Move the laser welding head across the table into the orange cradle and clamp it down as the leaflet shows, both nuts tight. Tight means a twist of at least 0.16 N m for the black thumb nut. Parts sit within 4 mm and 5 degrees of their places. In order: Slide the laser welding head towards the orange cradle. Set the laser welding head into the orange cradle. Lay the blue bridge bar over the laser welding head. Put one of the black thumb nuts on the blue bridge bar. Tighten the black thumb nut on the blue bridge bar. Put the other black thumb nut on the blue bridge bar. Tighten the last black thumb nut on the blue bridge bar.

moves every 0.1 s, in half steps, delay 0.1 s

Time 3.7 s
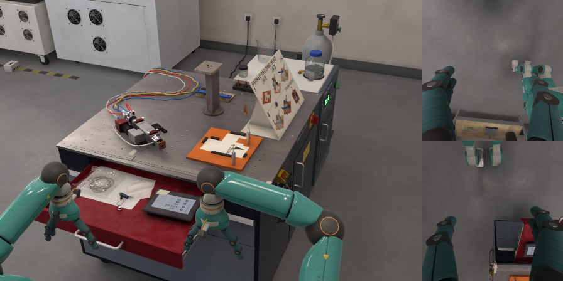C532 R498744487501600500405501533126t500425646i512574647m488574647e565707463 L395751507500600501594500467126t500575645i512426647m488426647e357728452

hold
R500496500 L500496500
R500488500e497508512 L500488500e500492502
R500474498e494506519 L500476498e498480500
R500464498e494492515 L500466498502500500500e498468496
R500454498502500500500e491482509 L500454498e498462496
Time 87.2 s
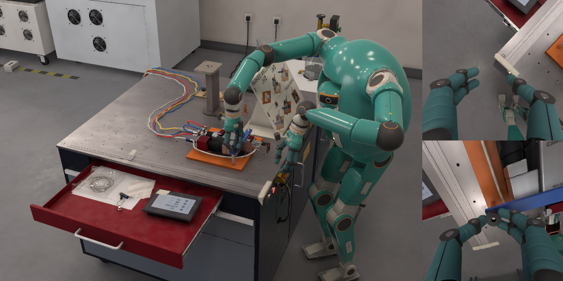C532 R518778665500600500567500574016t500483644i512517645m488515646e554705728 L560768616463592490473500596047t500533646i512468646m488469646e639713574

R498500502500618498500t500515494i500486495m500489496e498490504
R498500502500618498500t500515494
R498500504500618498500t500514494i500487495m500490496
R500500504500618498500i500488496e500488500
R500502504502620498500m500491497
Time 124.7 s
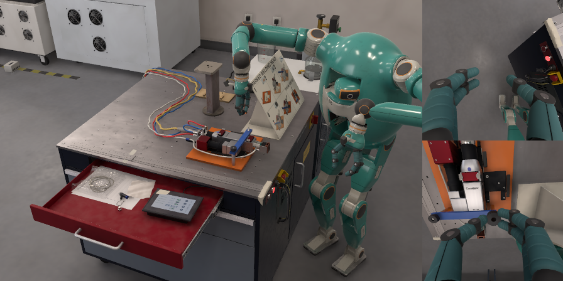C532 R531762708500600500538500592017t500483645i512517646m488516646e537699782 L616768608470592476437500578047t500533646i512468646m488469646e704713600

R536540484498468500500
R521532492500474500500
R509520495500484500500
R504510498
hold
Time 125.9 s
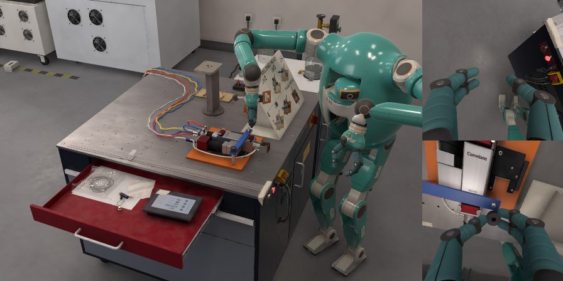C532 R539772704500600500513500599017t500483645i512517646m488516646e536704778 L616768608470592476437500578047t500533646i512468646m488469646e704713600

R490502503
R490502501
R490502501
R490504501
R494508501
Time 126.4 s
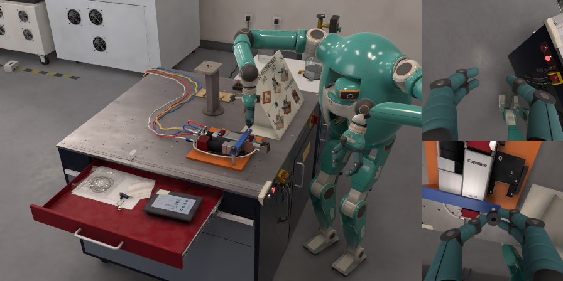C532 R536773704500600500513500599017t500483645i512517646m488516646e536704778 L616768608470592476437500578047t500533646i512468646m488469646e704713600

R496510500
R498510500
R500510500
R500512500
R500512500
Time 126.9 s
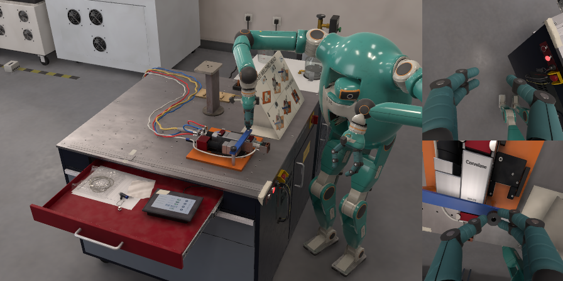C532 R536776704500600500513500599017t500483645i512517646m488516646e536706778 L616768608470592476437500578047t500533646i512468646m488469646e704713600

R500510500
R500508500
hold
R500500500t500517492
hold
R498500500
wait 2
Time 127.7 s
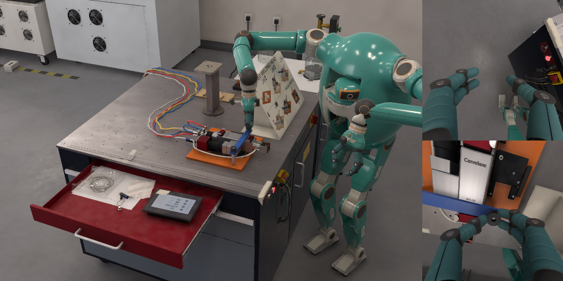C532 R536777704500600500513500599017t500483645i512516646m488516646e536707778 L616768608470592476437500578047t500533646i512468646m488469646e704713600

hold
R498500500500550500500
R496500502500600500500t500516493i500488496
R496500502500618500500t500515494i500489496m500489496
R496500502500620498500e500496502
R496500502500620498500t500514495i500490497
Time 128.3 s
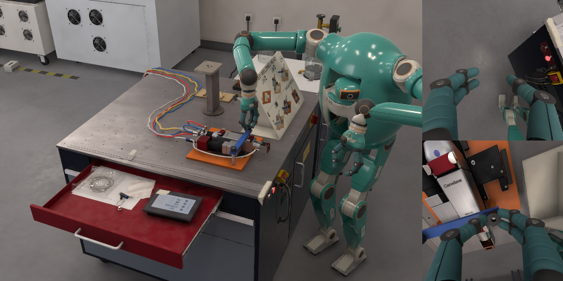C532 R536777704500600500573500568017t500483645i512516646m488517646e536707778 L616768608470592476437500578047t500533646i512468646m488469646e704713600

R496500504502620498500m500490497
R496500504502620500500t500513495
R498500504502620500500i500490497e500496502
R498502504500620500500t500511495
R500502504500620498500t500510496i500491497m500490497
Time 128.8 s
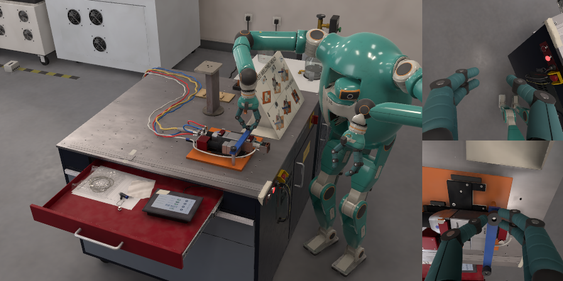C532 R535777705500600500593500463017t500484645i512517646m488517646e536707779 L616768608470592476437500578047t500533646i512468646m488469646e704713600

R500500504502620498500m500491497
R500500504502620498500e500496500
R500502502502620500500t500509496i500491497
R500502502502618500500
R502500502500620500500
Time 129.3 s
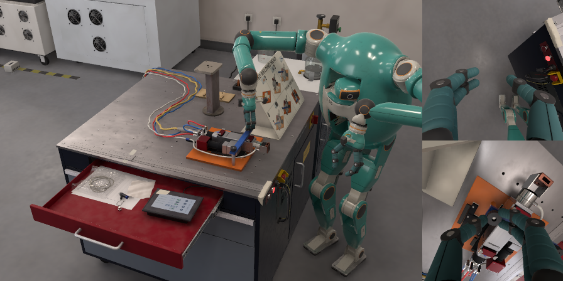C532 R536777705500600500507500400017t500483645i512518646m488517646e536707779 L616768608470592476437500578047t500533646i512468646m488469646e704713600

R502502502500620500500e500496500
R500502500502620498500t500511496i500490497m500490497
R500500500502620498500t500512496
R500500500502620498500t500513495
R500502500500620498500e500498498
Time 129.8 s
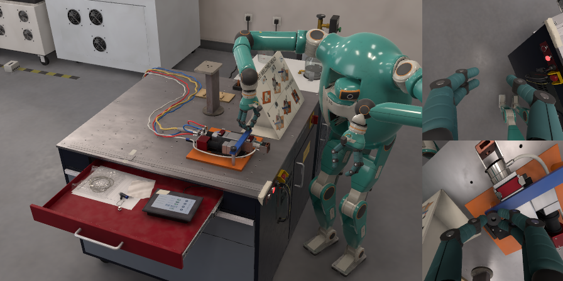C532 R536777705500600500413500450017t500483645i512517646m488516646e536707779 L616768608470592476437500578047t500533646i512468646m488469646e704713600

R500502500500620500500
R500500500502620500500t500512495i500492497m500492497
R500502500502618498500
R498502498500618498500t500508497i500494498m500494498e502498498
R498500498500620498500t500503499i500498499m500498499
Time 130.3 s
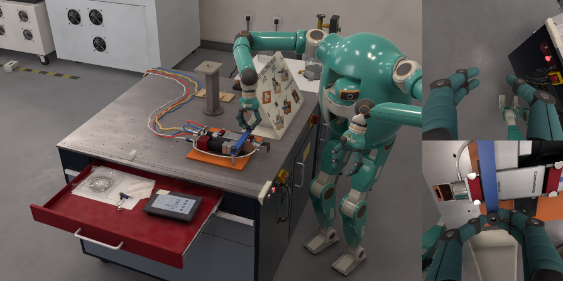C532 R536777705500600500417500556017t500482645i512516646m488516646e536707778 L616768608470592476437500578047t500533646i512468646m488469646e704713600

R498500500500604500500t500499500i500501500m500501500
R500502500500520500500t500498500i500503500m500502500
R500500500500432500500t500497499i500504500m500503500
R502500502500390500500t500497500i500505500m500505500e500496498
R502500502500380502500t500495500m500505501
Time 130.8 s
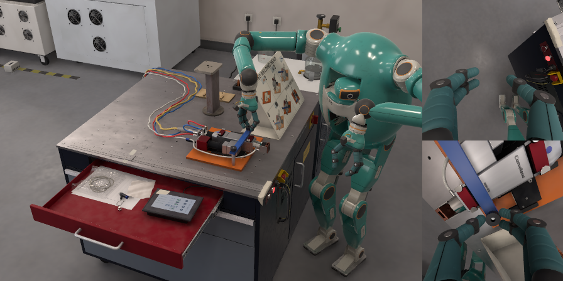C532 R536778705500600500429500570024t500479645i512519646m488519646e536707778 L616768608470592476437500578047t500533646i512468646m488469646e704713600

R500500502498380502500t500497500i500503500
R500500502500380500500
R500500502500380500500i500502501e500496502
R500500502498380500500m500501500
R498500502498380502500
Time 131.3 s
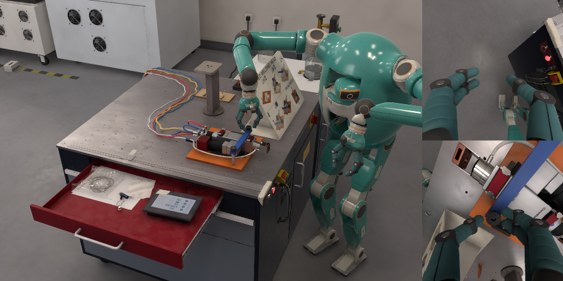C532 R536778705500600500406500466031t500475645i512523646m488523647e536707778 L616768608470592476437500578047t500533646i512468646m488469646e704713600

R498500504500380502500
R498500502500380500500e500496500
R498500500500380500500
R498500498498380502500
R498500500498380502500
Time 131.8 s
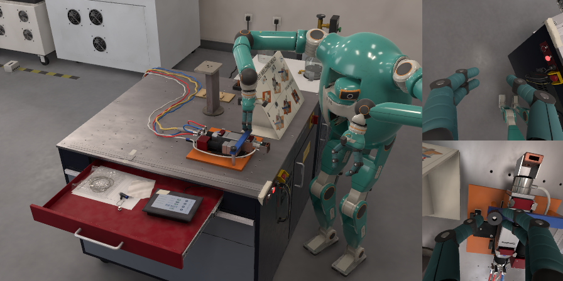C532 R536777706500600500490500401032t500475645i512524647m488524647e536707779 L616768608470592476437500578047t500533646i512468646m488469646e704713600

R498500500500382500500e500496500
R498500498500382500500
R498500496500380502500
R498500498500380502500
R498500498498380502500e500496498
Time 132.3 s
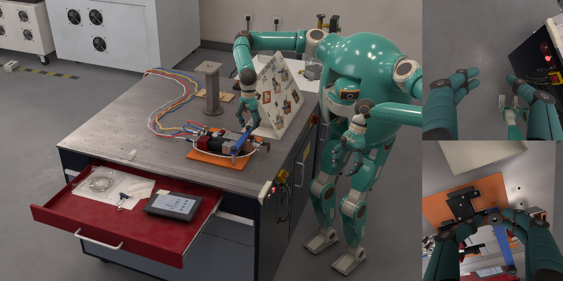C532 R535778705500600500585500448032t500475645i512524647m488524647e536707779 L616768608470592476437500578047t500533646i512468646m488469646e704713600

R500500498498380500500
R500498498500380500500
R502500498500380502500
R502500498498380502500e500498498
R502500498498382502500t500504500i500495500m500495500
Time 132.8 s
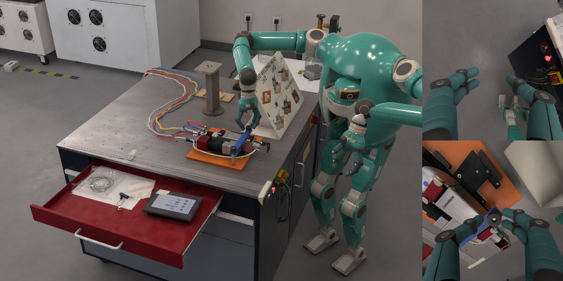C532 R535778705500600500584500554032t500475645i512524647m488524647e536707779 L616768608470592476437500578047t500533646i512468646m488469646e704713600

R502500498500380502500i500494500m500494500
R502502500500388500500t500504501
R500500500500430500500t500504501i500494500m500494500e500496500
Rt500505500i500495500m500499500
R500498500500496500500t500504499i500497499m500496499
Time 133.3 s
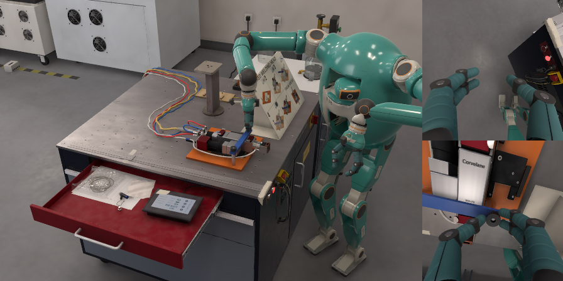C532 R536778705500600500513500599021t500480646i512518647m488518647e536707778 L616768608470592476437500578047t500533646i512468646m488469646e704713600

R500500500t500509496i500494497m500491497
Rt500512494i500491496m500489495
R500500500500508500500t500509496i500494498m500491497
R500500500500550500500t500509497i500494498m500491497
R498498500500596500500
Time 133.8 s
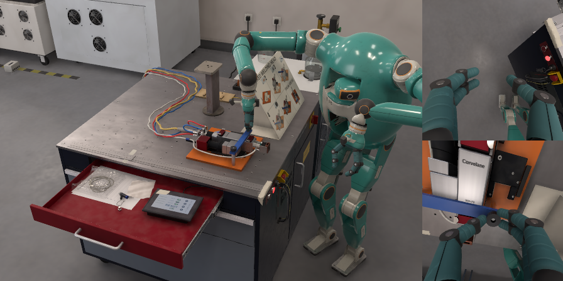C532 R536778705500600500520500598018t500482645i512516646m488517647e536707778 L616768608470592476437500578047t500533646i512468646m488469646e704713600

R498498500500616500500i500493498
R498500500500618500500t500510497m500490497e500494502
R496500502500620498500t500511496i500492498
R496498502500620498500m500489496
R498500502502620498500
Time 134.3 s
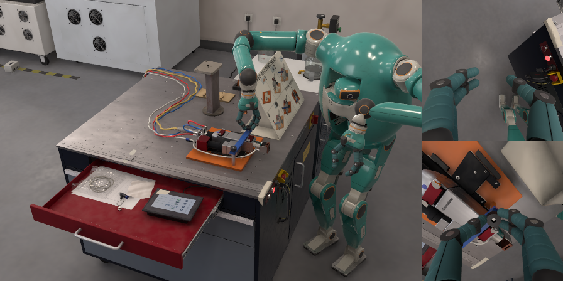C532 R535778705500600499596500530017t500483645i512516647m488518647e536707779 L616768608470592476437500578047t500533646i512468646m488469646e704713600

R498500502502622500500t500509496m500490496
R498500502502622500500t500508497i500493497m500491497e500494500
R498500502500620500500t500507497
R498500502500620500500t500507498i500493498m500490497
R498500502502620498500
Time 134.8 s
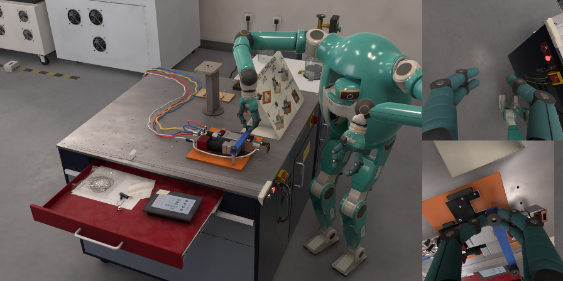C532 R536778705499600500568500427018t500483645i512516646m488518647e536707779 L616768608470592476437500578047t500533646i512468646m488469646e704713600

R498500502502620498500t500508497i500492497m500489496e500496500
R498500502502620500500i500492497
R500500502502620500500m500490497
R500500502500620500500t500507497i500493498m500491497
R498500502500622500500
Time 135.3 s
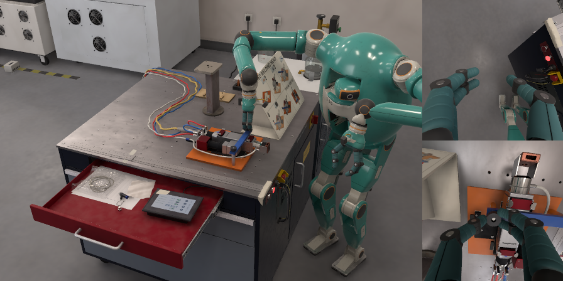C532 R536778705500600500464500407018t500482645i512516646m488517647e536707779 L616768608470592476437500578047t500533646i512468646m488469646e704713600

R500500502502620498500e500494500
R500500502502620498500t500508497m500491497
R500500502502620500500
R500500502502618500500
R500500502502620498500
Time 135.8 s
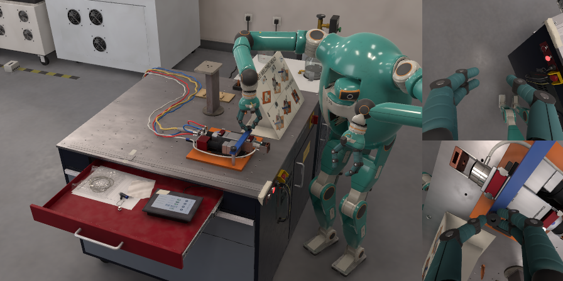C532 R536778705499600500400499492018t500482645i512516647m488517647e536707778 L616768608470592476437500578047t500533646i512468646m488469646e704713600

R500500500502620498500e500496500
R500500500502620498500t500507498i500495498m500493498
R500500500500620500500t500502499i500498499m500498499
R500500500500604500500t500499500i500501500m500501500
R500500502500520500500t500498500i500503500m500502500
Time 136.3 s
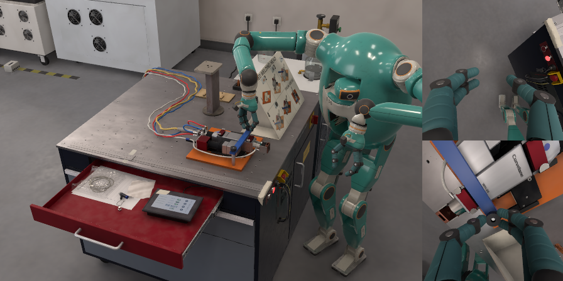C532 R536778704500600500449500586019t500481646i512516646m488517647e536707778 L616768608470592476437500578047t500533646i512468646m488469646e704713600

R502500502500432500500t500497500i500504500m500503500e500496500
R502500502500390500500t500496500i500505500m500505500
R502498502500380500500t500495500i500507500m500505500
R500500502500380500500t500497500i500505500e500498502
R500500502498380502500i500503500
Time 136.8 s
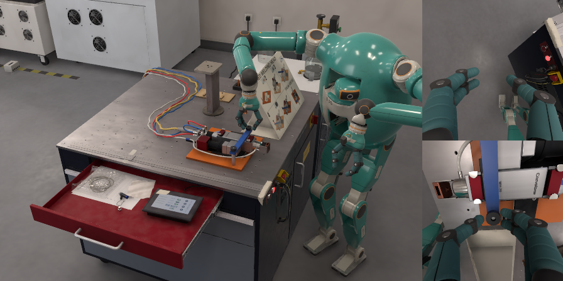C532 R537778705500600501405500532030t500475646i512522647m488522647e536707778 L616768608470592476437500578047t500533646i512468646m488469646e704713600

R498500502498380502500
R498500504500380500500
R498500502500382500500e500496502
R498500500498380502500
R498500500498380502500
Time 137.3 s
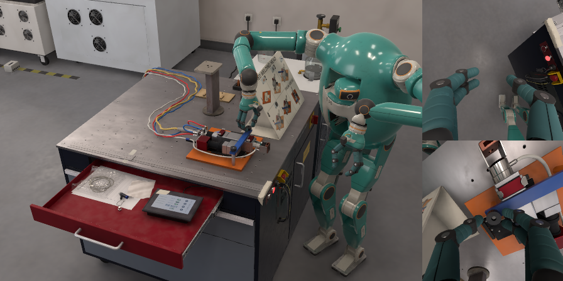C532 R536778705500600500430500429032t500475646i512524647m488523647e536707779 L616768608470592476437500578047t500533646i512468646m488469646e704713600

R498500502500380500500e500498500
R498500500500380500500
R498500500500382502500
R498500500500380502500
R498500498498380500500e500496498
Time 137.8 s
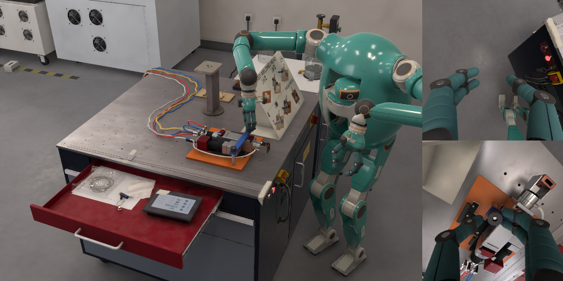C532 R536778706499600500534500406032t500475646i512524647m488524647e536707779 L616768608470592476437500578047t500533646i512468646m488469646e704713600

R498500498498380500500
R498500498500380502500
R500500498500380502500
R500500496498382502500e502498496
R500500496498380502500
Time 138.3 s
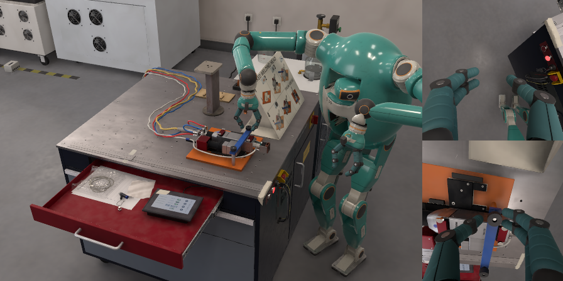C532 R535778705500600500599500490032t500475646i512524647m488524647e536707779 L616768608470592476437500578047t500533646i512468646m488469646e704713600

R500498498500380502500
R502502500500380500500
R502500498500382500500t500505500i500496500m500495500e500496498
R502500498500382502500i500495500m500494500
R502498498498388502500t500505500i500495500
